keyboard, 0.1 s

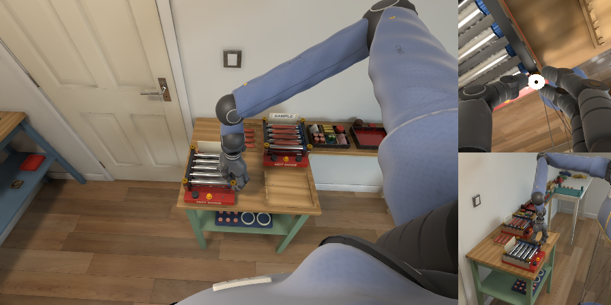R 12 745 448, 1 100 0, 80 -1 -60, 17, tips 0 -21 176, 15 19 177, -15 19 177. Base. Head -19 51. Camera 866, 0 78 63, 100 0 0

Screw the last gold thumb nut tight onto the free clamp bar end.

> f1 s1 q10 x1 index 0 2 0
